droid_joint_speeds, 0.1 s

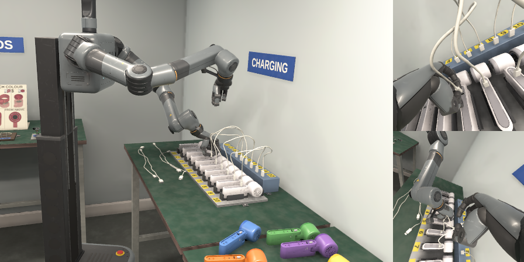R joints 61 38 -38 78 95 -88 -44, 618 -84 338, -9 -3 -100, -1 100 -3, 6, tips 17 31 108, 25 62 109, 6 44 75, -13 40 67. L joints 52 23 -85 76 17 -74 121, 613 26 73, 11 -8 -99, -83 -56 -5, 0, tips 16 -35 107, 24 -52 109, 6 -45 63, -13 -42 57. Torso joints 794. Base. Camera 601 -1619 627, -4 97 -25, 100 5 5

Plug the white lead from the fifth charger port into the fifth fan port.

[0.00, 0.00, 0.00, 0.00, 0.00, 0.00, 0.00, 0.93, 0.000, 0.000, 0.000, 0.000, 0.000, 0.000, 0.000, 0.000, 0.000, 0.000, 0.000, 0.000, -0.02, -0.01, -0.01, -0.02, -0.03, 0.01, 0.02, 1.00, 0.000, 0.000, 0.000, 0.000, 0.000, 0.000, 0.000, 0.000, 0.000, 0.000, 0.000, 0.000, 0.000, 0.000, 0.000, 0.00]
